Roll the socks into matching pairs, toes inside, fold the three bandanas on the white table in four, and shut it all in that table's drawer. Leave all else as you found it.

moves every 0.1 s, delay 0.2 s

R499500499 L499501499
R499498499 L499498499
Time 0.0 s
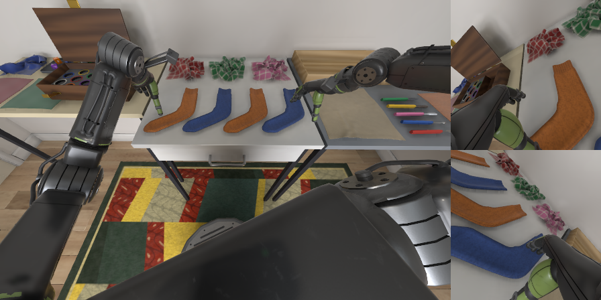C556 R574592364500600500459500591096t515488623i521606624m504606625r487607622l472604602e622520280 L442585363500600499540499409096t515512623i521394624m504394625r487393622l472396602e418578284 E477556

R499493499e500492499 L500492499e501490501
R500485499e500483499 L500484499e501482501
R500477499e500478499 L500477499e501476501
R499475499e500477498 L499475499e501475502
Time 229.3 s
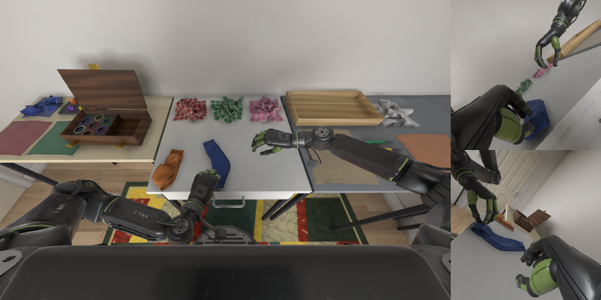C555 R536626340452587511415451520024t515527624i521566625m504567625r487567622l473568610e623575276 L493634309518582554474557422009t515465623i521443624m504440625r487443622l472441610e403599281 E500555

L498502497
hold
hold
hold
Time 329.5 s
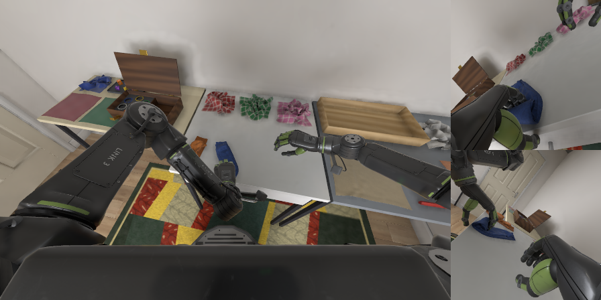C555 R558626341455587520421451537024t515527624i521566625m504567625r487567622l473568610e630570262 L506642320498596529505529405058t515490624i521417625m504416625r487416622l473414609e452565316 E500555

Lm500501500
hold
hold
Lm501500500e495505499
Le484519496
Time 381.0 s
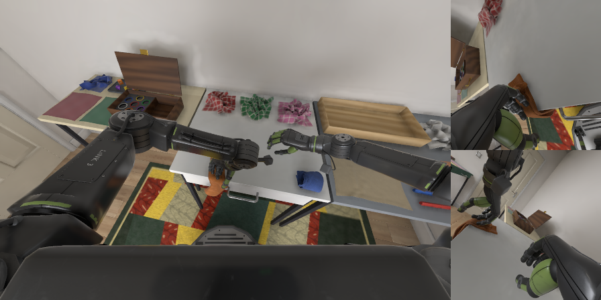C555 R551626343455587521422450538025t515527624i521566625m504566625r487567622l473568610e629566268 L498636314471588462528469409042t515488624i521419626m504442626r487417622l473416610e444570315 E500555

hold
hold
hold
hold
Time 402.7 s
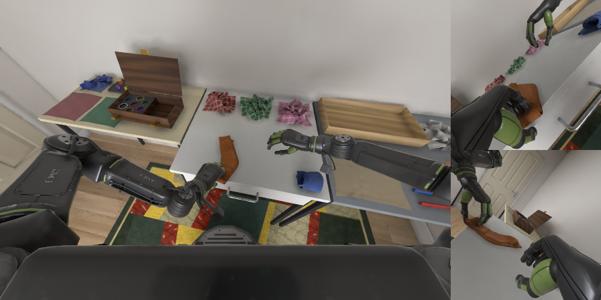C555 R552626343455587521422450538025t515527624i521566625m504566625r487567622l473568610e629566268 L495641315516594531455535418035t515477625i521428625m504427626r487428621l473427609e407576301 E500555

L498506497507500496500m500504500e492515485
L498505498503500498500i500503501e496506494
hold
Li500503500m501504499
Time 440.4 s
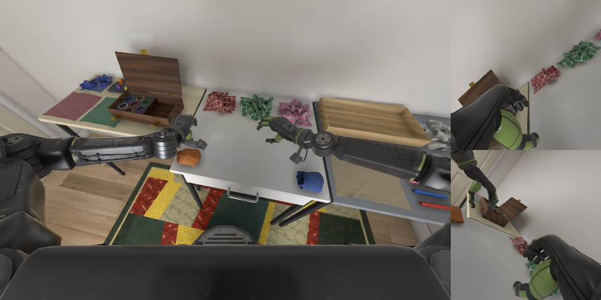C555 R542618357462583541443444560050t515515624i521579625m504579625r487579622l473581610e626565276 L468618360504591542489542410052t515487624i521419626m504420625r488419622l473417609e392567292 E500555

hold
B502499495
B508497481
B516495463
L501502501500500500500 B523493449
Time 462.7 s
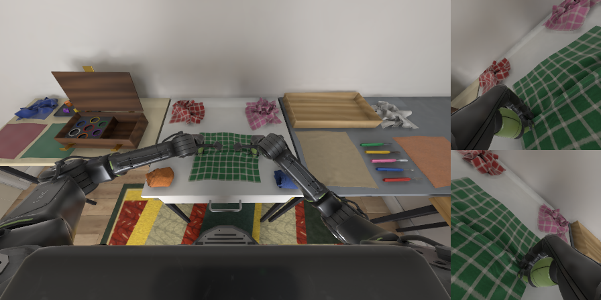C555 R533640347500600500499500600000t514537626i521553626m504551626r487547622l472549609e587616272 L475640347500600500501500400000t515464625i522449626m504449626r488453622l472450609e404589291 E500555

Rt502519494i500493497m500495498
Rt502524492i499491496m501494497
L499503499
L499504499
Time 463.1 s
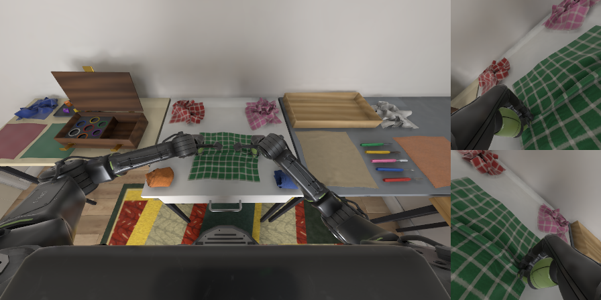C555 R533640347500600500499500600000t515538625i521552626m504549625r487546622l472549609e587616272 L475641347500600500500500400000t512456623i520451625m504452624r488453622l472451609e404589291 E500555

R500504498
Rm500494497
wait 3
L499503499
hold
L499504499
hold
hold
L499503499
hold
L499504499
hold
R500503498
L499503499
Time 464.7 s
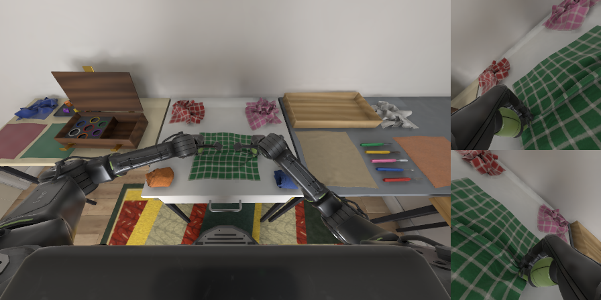C555 R533639347500600500499500600000t514540625i521552626m504550626r487546622l472549609e587616272 L475641347500600500500500400000t512456623i520451625m504451624r488453622l472451609e404589291 E500555

hold
R501504499
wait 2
R501500499 L499499499
R501497499 L499495499
R501494500 L499491500
R501492500 L500489500
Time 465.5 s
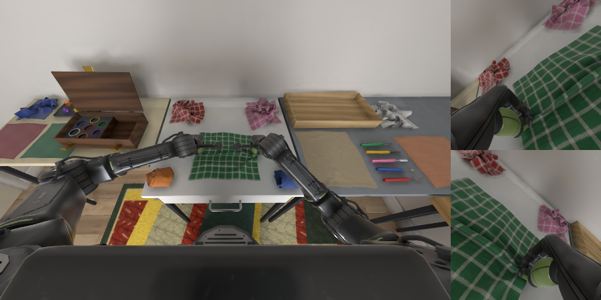C555 R533639347500600500499500600000t514541625i521552626m504550626r487546622l472549609e587615272 L475640347500600500501500400000t512456623i520451625m503451625r488453622l472451609e404589291 E500555

R500489499 L500487499
R500487498 L500486499
R500487499 L500487499
R500490500 L500489499t504487495i500508496r500496500l500496500
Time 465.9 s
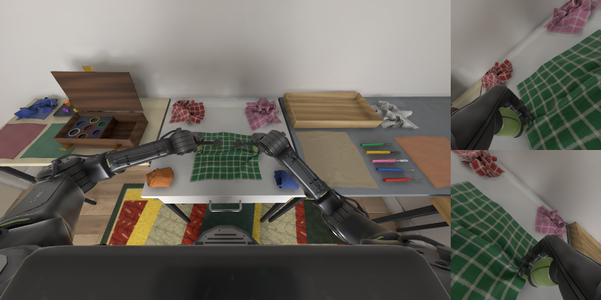C555 R534636347500600500499500600000t515541625i521552626m504550626r487546622l472549609e587615273 L474636347500600500501500400000t512456623i520451625m503451625r488453622l472451609e403588291 E500555

R500494500 L500494499
R500498499 Lt503494498i500504498m501502499
Lt502501500i500501500m501500500
hold
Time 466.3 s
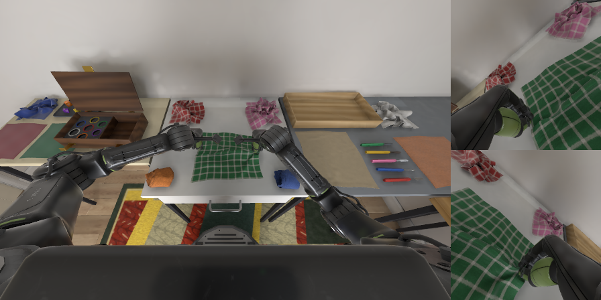C555 R534631347500600500499500600000t515541625i521552626m504550626r487546622l472549609e587614275 L474631347500600500501500400000t513455623i521450625m503450625r488450622l472448609e403586292 E500555

L501501499t501501500i500502500m499500500
L502501499t501507501i501494501m499493501r499493500l499494501
L504502499t501519501i501482501m499484501r499482501l499485501
Lt501525501i502476501m500474500r500479501l501480501
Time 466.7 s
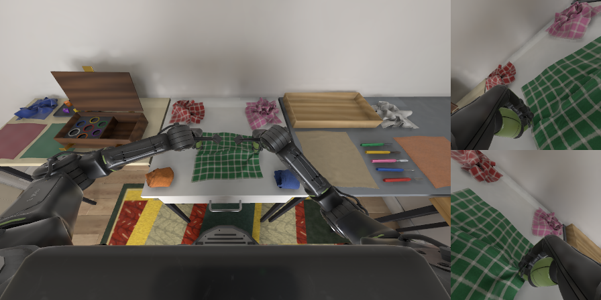C555 R534631347500600500499500600000t515541625i521552626m504550626r487546622l472549609e587614275 L474631347500600500501500400000t514457623i521449626m504450625r488449622l472447609e403586292 E500555

L501503499t500521500i500478499r501480499l501483500
L500503499i499486499l501491499
L500504499t500505500i499494499r500494499l500493499
L500505499
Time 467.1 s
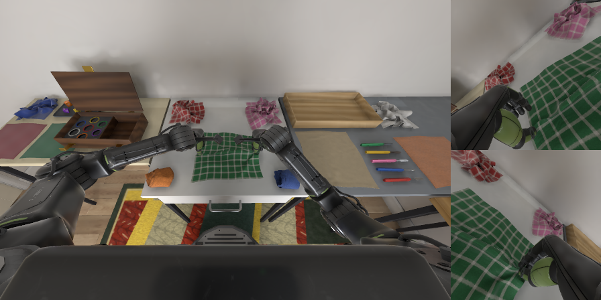C555 R533631347500600500499500600000t515541625i521552626m504550626r487546622l472549609e587614275 L475631347500600500501500400037t514480624i523428627m503426626r487428623l472428611e404587293 E500555

L500505499t501500500i499501499m501500500
L500506499t501499500
L500506499
L500507499
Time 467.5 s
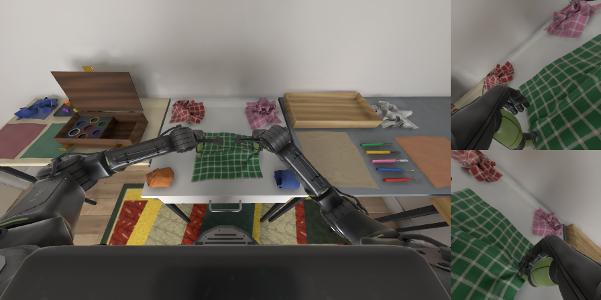C555 R533631347500600500499500600000t515541625i521552626m504550626r487546622l472549609e587614275 L475633347500600500501500400047t514485624i522422626m503423626r487422622l472421610e404587292 E500555

L501507499
L502508499
L503508499
L503508499
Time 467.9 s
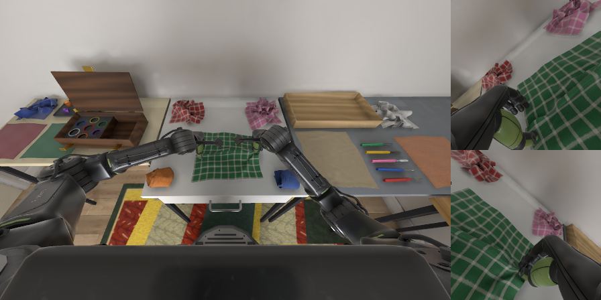C555 R533631347500600500499500600000t515541625i521552626m504550626r487546622l472549609e587614275 L475636347500600500501500400046t515484624i521423625m504423626r487422622l472421610e404588292 E500555

L501508499e501498502
L500507500e500498502
L500506500500500500500
hold
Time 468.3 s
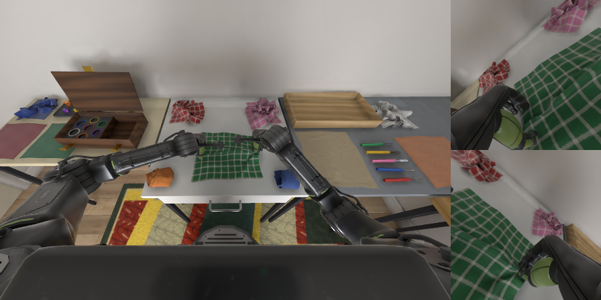C555 R533631347500600500499500600000t515541625i521552626m504550626r487546622l472549609e587614275 L476639347500600500500500400046t515484624i521423625m504423626r487422622l472421610e405589292 E500555

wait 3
L500502499
L500503499
hold
L500504499
Lm500499500
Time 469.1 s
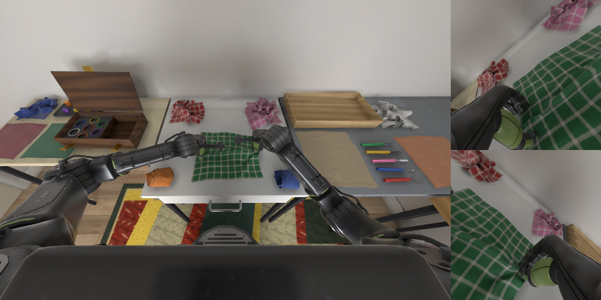C555 R533631347500600500499500600000t515541625i521552626m504550626r487546622l472549609e587614276 L476640347500600500500500400045t515484624i521423625m504423625r487422622l472421610e405590292 E500555

Li500499500
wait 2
Lt500495500i500504500m500504500r500505500l501503500
hold
Li500505500m500504500r500505500l500503500
L499505499t500496500i500504500m500504500r500505500l500503500
Lt501496500i500504500m500504500r500505500l500503500
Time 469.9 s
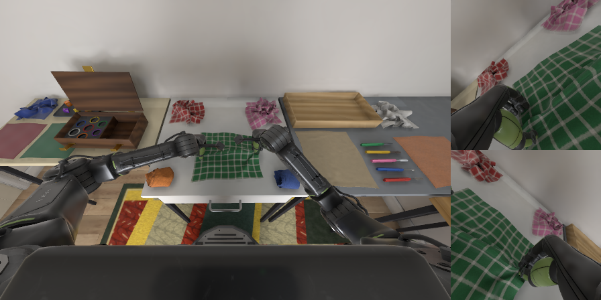C555 R533631347500600500499500600000t515541625i521552626m504550626r487546622l472549609e587614276 L477640347500600500500500400041t515482624i521425625m504425625r487426622l473423610e405590292 E500555

L499504499i500504500m500504500r500505500l500503500
Lt501496500i500504500m500504500r500505500l500504500
Lt500496500i500504500m500504500r500505500
Lt500496500i500504500m500504500r500505500l500504500
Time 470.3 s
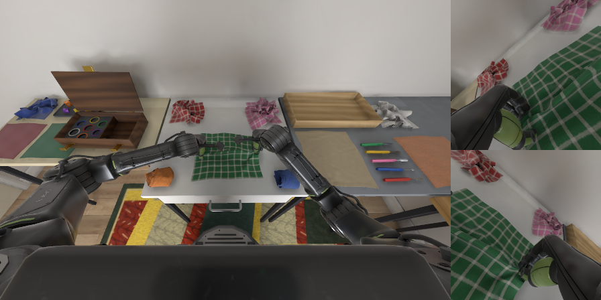C555 R533631347500600500499500600000t515541625i521552626m504550626r487546622l472549609e586614276 L477640347500600500500500400034t515479624i521430625m504430625r487432622l473426610e405590292 E500555

Lt500501500i500504500m500504500r500505500l500505500
Li500504500m500504500r500505500l500505500
Li500504500m500504500r500505500l500506499
Li500504500m500504500r500505500l500506499
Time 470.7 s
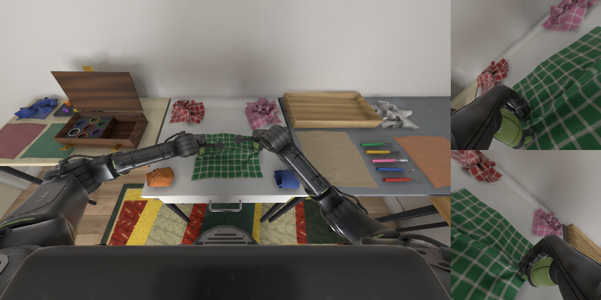C555 R533631347500600500499500600000t515541625i521552626m504550626r487546622l472549609e586614276 L477640347500600500500500400027t515477624i521435625m504435625r487438622l472431610e405590292 E500555

Li500504500m500504500r500505500l500506500
Li500504500m500504500r500505500l500505500
L499505498i500504500m500504500r500505500l500505500
Li500504500m500504500r500506500l500505500
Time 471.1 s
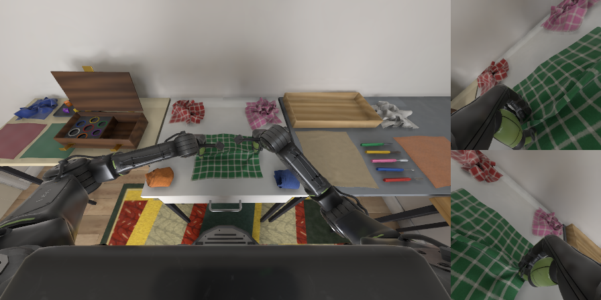C555 R533631347500600500499500600000t515541625i521552626m504550626r487546622l472549609e586614276 L477640347500600500500500400023t515478624i521439625m504440625r487444622l472439609e405590292 E500555

Li500504500m500504500r500506500l500505500
Li500504500m500504500l501505500
Li500504500m500504500l501505500
L499504498i500504500m500504500l500505500
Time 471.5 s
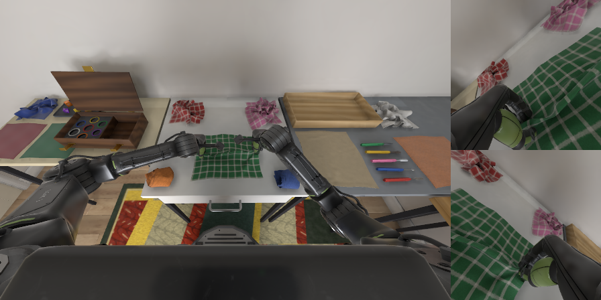C555 R533631347500600500499500600000t515541625i521552626m504550626r487546622l472549609e586614276 L477640347500600500500500400018t515478624i521444625m504445625r487451622l472445609e405590292 E500555

Li501504500m500504500
Li501504499m500504500l500502500
L500505498i500504499m500504500
Lt501490499i499502499m500500499
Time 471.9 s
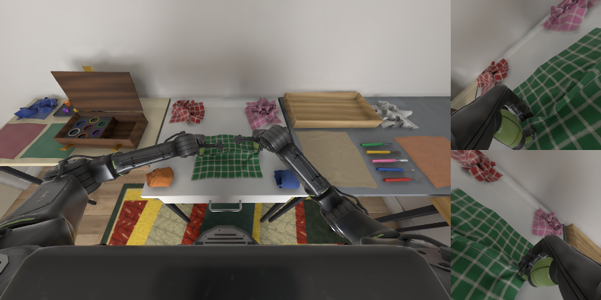C555 R533631347500600500499500600000t515541625i521552626m504550626r487546622l472549609e586614276 L476640347500600500500500400013t515478624i521450625m504450625r487453622l472451609e405590292 E500555

Lt501483497i499504498m500500499
L499504499t502478495i499506497m500502498
Li500506498m500503499
hold
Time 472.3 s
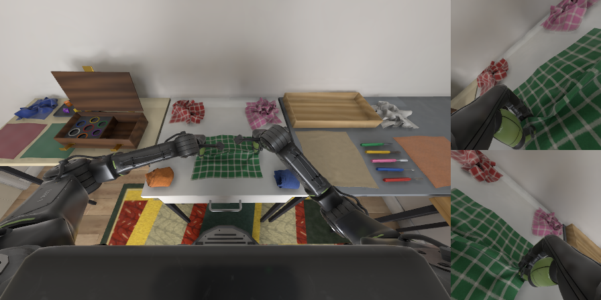C555 R533631347500600500499500600000t515541625i521552626m504550626r487546622l472549609e586614276 L477640347500600499500499400003t515471623i520454624m504452624r487453622l472451609e405590292 E500555

Lt502487496i499507497m500503499
L499504499t502486496i499508497m500504499
hold
Lt502485496
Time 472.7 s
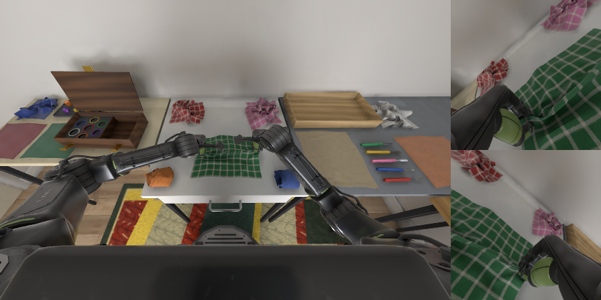C555 R533631347500600500499500600000t515541625i521552626m504550626r487546622l472549609e586614276 L477641347500600500500500400000t515467623i521454624m504453624r487453622l472451609e405590292 E500555

Lt501484496i498509496m501504499
hold
hold
hold
Lt501484495
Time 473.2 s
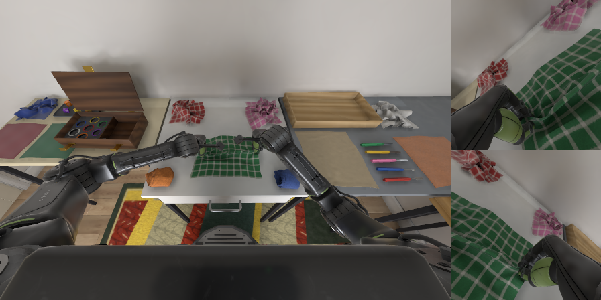C555 R533631347500600500499500600000t515541625i521552626m504550626r487546622l472549609e586614276 L477640347500600500500500400000t515466624i522453625m504454625r487453622l472451609e405590292 E500555

hold
L499504499
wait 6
R500499500 L499495499
R500496501 L498487500
R499492501 L498480501
R499489502 L498477501
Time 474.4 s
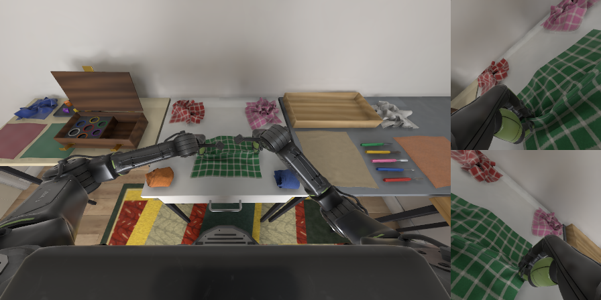C555 R533630347500600500499500600000t515541625i521552626m504550626r487546622l472549609e586614276 L476639347500600500500500400000t515465624i522453625m504454625r487453622l472451609e405589292 E500555

R500485503 L498474503
R500481505 L497472505
R500476508 L496470508e498482509
R500473510 L496469510
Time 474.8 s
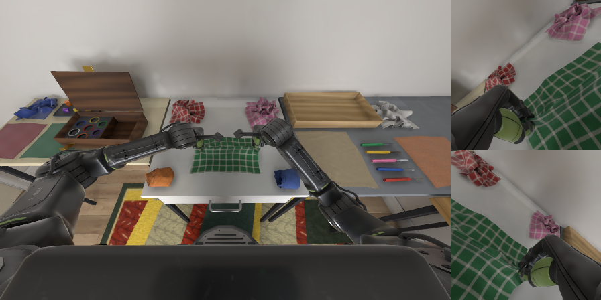C555 R533624348500600500499500600000t515541625i521552626m504550626r487546622l472549609e586612279 L475628348500600500500500400000t515465624i522453625m504454625r487453622l472451609e404586293 E500555

R500473510502501500500 L497471511502500500500
R500475511504500500500 L498474510504500500500
R500477511505500500500 L498476510504500500500
R500479511504500500500 L499480510504500500500
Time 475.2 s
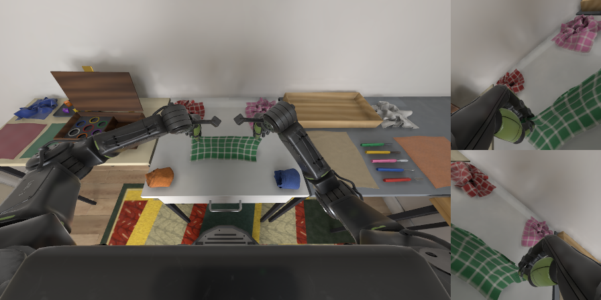C555 R533613353500600502500498600000t515541625i521552626m504550626r487546622l472549609e583608286 L474616353500600502501502400000t515465624i522453625m504454625r487453622l472451609e403579296 E500555

R500482510503500500500 L499483511504500500500
R501486509503500500500 L499487509503500500500
R501492505 L499492505
hold
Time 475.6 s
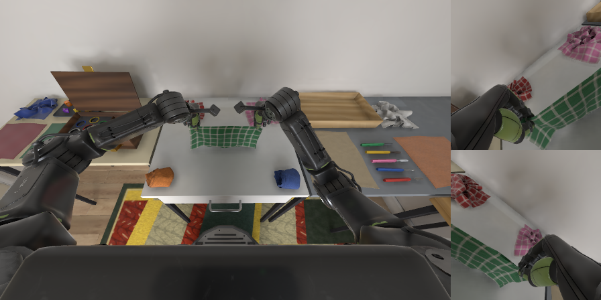C555 R533604358500600507500493600000t515541625i521552626m504550626r487546622l472549609e581604291 L473607358500600507500507400000t515465624i522453625m504454625r487453622l472451609e404576298 E500555

hold
L500501499
hold
hold
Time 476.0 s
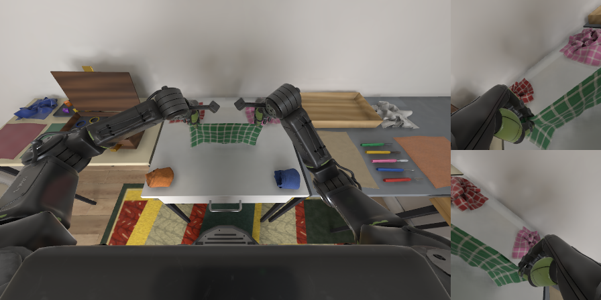C555 R533603359500600508500492600000t515541625i521552626m504550626r487546622l472549609e581603292 L473606359500600508501508400000t515465624i522453625m504454625r487453622l472451609e404575299 E500555

hold
hold
hold
hold
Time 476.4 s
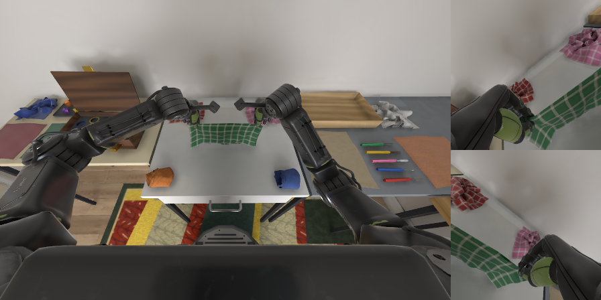C555 R533603359500600508500492600000t515541625i521552626m504550626r487546622l472549609e581603292 L473606359500600508501508400000t515465624i522453625m504454625r487453622l472451609e404575299 E500555

hold
hold
hold
hold
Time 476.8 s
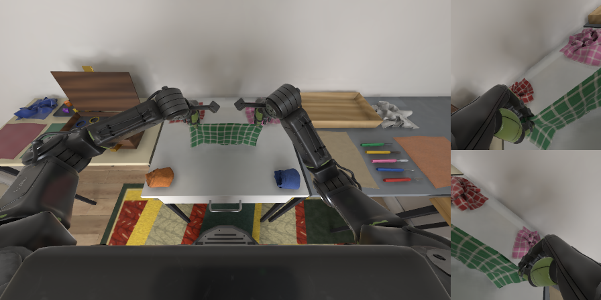C555 R533603359500600508500492600000t515541625i521552626m504550626r487546622l472549609e581603292 L473606359500600508501508400000t515465624i522453625m504454625r487453622l472451609e404575299 E500555

hold
hold
hold
hold
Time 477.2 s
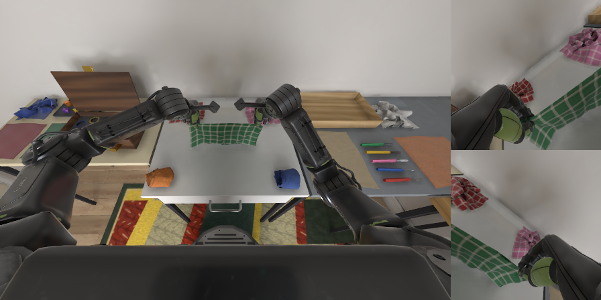C555 R533603359500600508500492600000t515541625i521552626m504550626r487546622l472549609e581603292 L473606359500600508501508400000t515465624i522453625m504454625r487453622l472451609e404575299 E500555

hold
hold
hold
hold
hold
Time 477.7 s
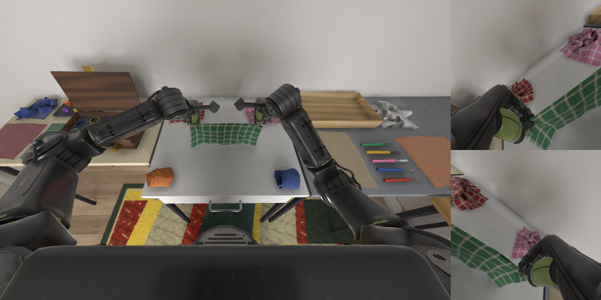C555 R533603359500600508500492600000t515541625i521552626m504550626r487546622l472549609e581603292 L473606359500600508501508400000t515465624i522453625m504454625r487453622l472451609e404575299 E500555

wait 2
R500501506501500500500 L501501506502500500500
R500502514502500500500 L501502514
R500504517502500500500 L502503517502500500500
R500505517503500500500 L502504518503500500500e506497505
R500506518504500500500 L501506518504500500500
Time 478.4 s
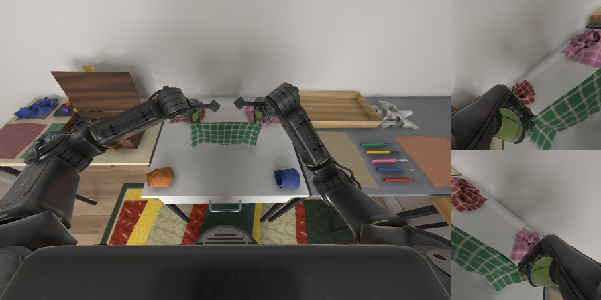C555 R533603362500600509500491600000t515541625i521552626m504550626r487546622l472549609e581603293 L473606362500600509501509400000t515465624i522453625m504454625r487453622l472451609e405575300 E500555

R500508518504500500500 L500507518504500500500
R500512514505500500500 L500511514505500500500
R500515507506500500500 L500515507506500500500
R500516490506500501500 L500516490506500500500
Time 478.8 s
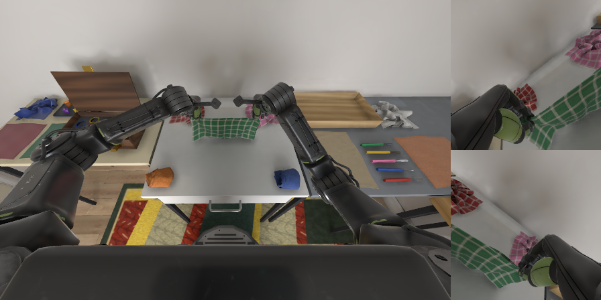C555 R532606370500599513500487599000t515541625i521552626m504550626r487546622l472549609e580602294 L474608370500599514501514401000t515465624i522453625m504454625r487453622l472451609e407576301 E500555

R500514474506500501500e514514478 L500514475506500500500
R500512466506500500500 L501512467506500500500
R500511466505500500500 L500511466505500500500
R500512467505500500500 L500512466505500500500e490508486
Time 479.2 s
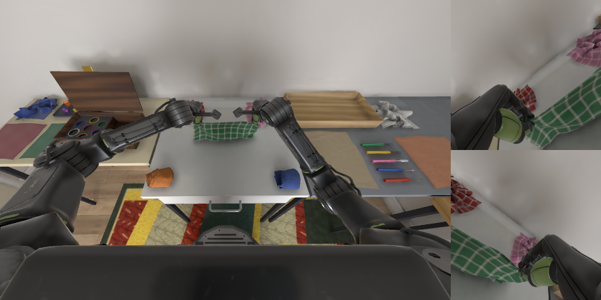C555 R532612367499598522500478598000t515541625i521552626m504550626r487546622l472549609e583607287 L474614367500598522501522402000t515465624i522453625m504454625r487453622l472451609e405580297 E500555

R500513467505500500500 L500513467505500500500e491508487
R500515467505500500500 L500514467505500500500e492510486
R499516467505500500500 L500515467505500500500
R500516469505500499500 L500515468505500500500
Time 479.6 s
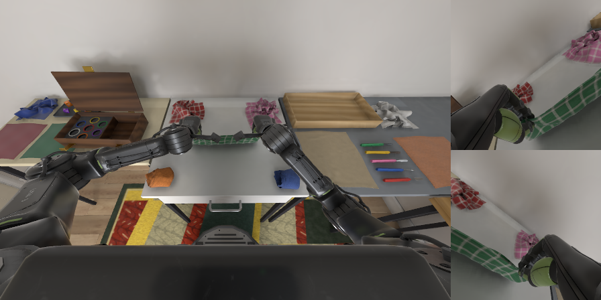C555 R533616354499595530500470595000t515541625i521552626m504550626r487546622l472549609e588613275 L474619354500595530501530405000t515465624i522453625m504454625r487453622l472451609e401585291 E500555

R500518470504500499500 L501516470504500500500
R500519472504500500500 L501517473504500500500
R500519474504500500500 L500518475504500501500
R500518477504500500500e509500474 L500517476504500501500e498509489
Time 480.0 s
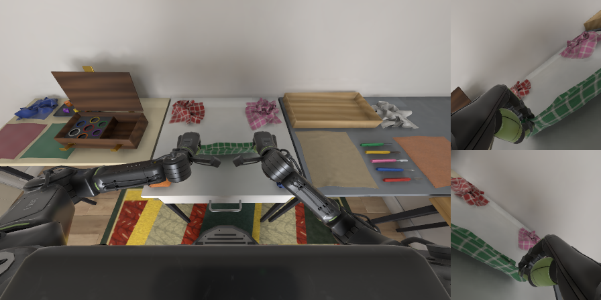C555 R533623341500593537500463593000t515541625i521552626m504550626r487546622l472549609e593617261 L474625341500593537501537407000t515465624i522453625m504454625r487453622l472451609e398591284 E500555

R500517478504500500500e508499476 L500515477504500500500e498507490
R500516479504500500500e506499477 L500514479504500500500
R500514480503500500500 L500514481503500500500
R500512482503500500500 L500512482503500500500
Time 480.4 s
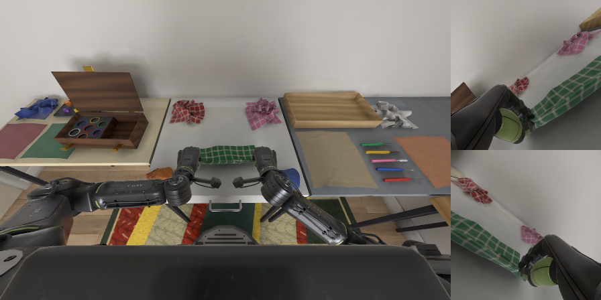C555 R533630331500591542500458591000t515541625i521552626m504550626r487546622l472549609e596618249 L474631331500590543501543410000t515465624i522453625m504454625r487453622l472451609e398596279 E500555

R500511483503500500500 L500510483503500500500
R500509483 L500508483
R500507484 L500506485
R500504490 L500504490
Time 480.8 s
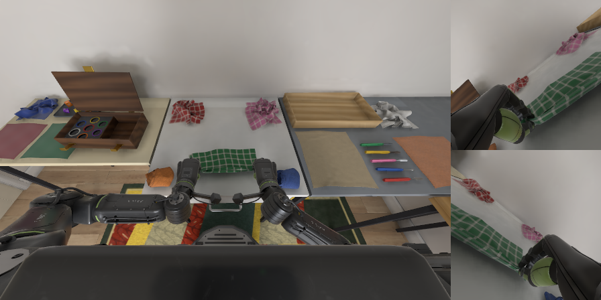C555 R533635324500588547500453588000t515541625i521552626m504550626r487546622l472549609e598617240 L474636323500588547501547412000t515465624i522453625m504454625r487453622l472451609e397599274 E500555

hold
hold
hold
hold
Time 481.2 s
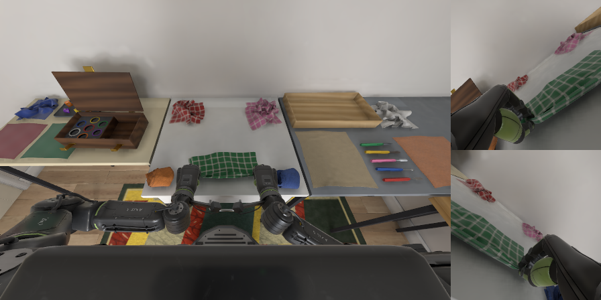C555 R533637319500588547500453588000t515541625i521552626m504550626r487546622l472549609e599617236 L474637319500588548501548412000t515465624i522453625m504454625r487453622l472451609e397601272 E500555

hold
R500501501 L500502501
hold
hold
hold
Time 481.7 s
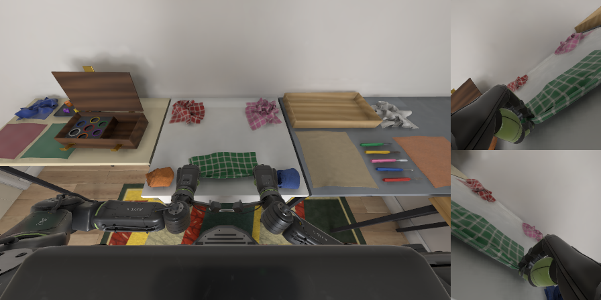C555 R532637319500588547500453588000t515541625i521552626m504550626r487546622l472549609e599617236 L474637319500588547501547412000t515465624i522453625m504454625r487453622l472451609e397601271 E500555

R500503498498500500500t502515494i499492497m500497498r500503500l499502500 L500502496497500500500t501487495i498506497m500501498r500498500l500498500
R500504497495500500500t501502498i500503499m500507499r500507500l497510501 L500504493494500500500t500497498i500491502m500490500r500493500l498491501
R500502497492500500500t500486500i500515500m500516500r498521501l499518501 L500503495492500500500t500509500i500481501m500479500r499482501l499479501
R500501498491500500500t500480500i500518500m500521501r499522500l500520500 L500502498491500500500t500514502i500478501m500476501r500481500l500478500
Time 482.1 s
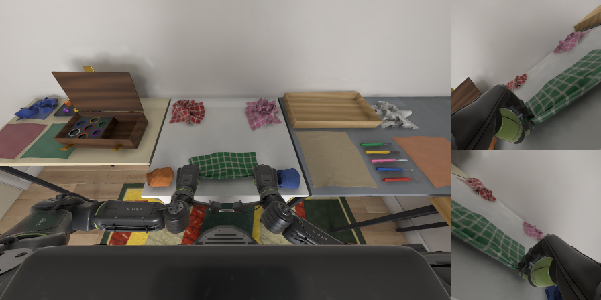C555 R532637319500589545500455589000t515542624i521552626m504550626r487548622l472550609e599617236 L474638318500589545501545411000t515465623i522452625m504453625r487452622l472450609e397601271 E500555

R500501498491500500500t500480501i500517500m500515501r501517500 L500501498490500500500t500515502i499483500l501485499
R501501497491500500500t500489500i500508500m500508500r502508499l501507499 L500501497490500500500t500507501i499491499r501491499l501493499e500494509
R501500496490500500500t500497500l501505499 L500501496491500501500t500505500r500494500l501497499
R500500495490500500500 L500500496491500501500r500496500
